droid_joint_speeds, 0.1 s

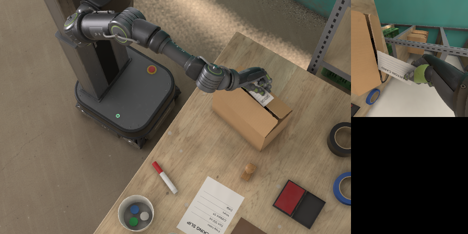R joints 136 -10 -14 50 -112 53 52, 697 -33 315, 76 -3 -65, 4 100 0, 0, tips 20 47 112, 26 61 112, 5 59 115, -12 46 64, -26 44 58. Torso joints 783. Camera 901 -708 2008, -21 25 -94, 83 56 -4

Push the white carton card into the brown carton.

[0.07, -0.01, 0.09, 0.31, 0.11, -0.14, -0.25, 1.00, 0.000, 0.000, 0.000, 0.000, 0.000, 0.000, 0.000, 0.000, 0.000, 0.000, 0.000, 0.000, 0.000, 0.000, 0.000, 0.000]
